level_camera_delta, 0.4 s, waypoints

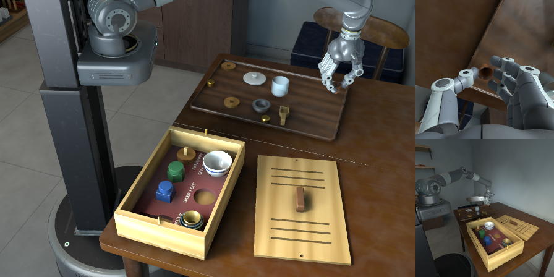R 451 866 1337, -3 100 0, -100 -3 -9, 28, tips 0 -24 175, 30 19 177, 0 27 179, -30 19 176. Base. Camera 936, 0 64 77, 100 -1 0

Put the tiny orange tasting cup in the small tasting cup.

R432483418500518501485t500504499i500501500m500492498r500501501 B500500500
